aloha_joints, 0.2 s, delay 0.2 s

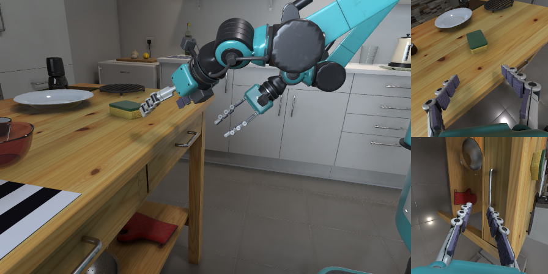R joints -4 29 150 9 43 98, 651 -106 83, 72 16 -67, 69 -21 69, 38. L joints 4 32 125 36 48 134, 768 114 186, 70 -39 -60, -48 -88 2, 99. Torso joints 12. Camera 516 706 348, 22 -91 -35, -97 -25 3
[0.064, 0.564, 2.176, 0.633, 0.832, 2.332, 0.85, -0.071, 0.501, 2.611, 0.164, 0.746, 1.717, 0.33, 0.012]

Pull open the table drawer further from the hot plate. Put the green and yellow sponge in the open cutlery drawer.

[-0.076, 0.689, 2.031, 0.369, 0.677, 2.679, 0.85, -0.260, 0.628, 2.643, -0.345, 0.645, 2.017, 0.29, 0.012]
